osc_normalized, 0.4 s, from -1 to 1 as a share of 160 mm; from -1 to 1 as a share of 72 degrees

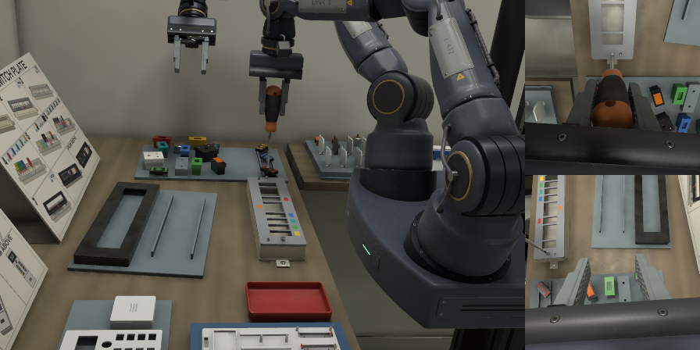R 499 -379 265, 1 67 -75, 100 -1 0, 49. L 319 -274 205, 0 1 -100, 100 -8 0, 33. Base. Camera 481 869 529, -12 -91 -38, -99 10 7

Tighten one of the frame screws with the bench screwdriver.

[0.000, 0.000, 0.000, 0.000, 0.000, 0.000, 0.12, -0.002, 0.003, -0.065, 0.000, 0.000, -0.013, 1.00, 0.000, 0.000, 0.000]
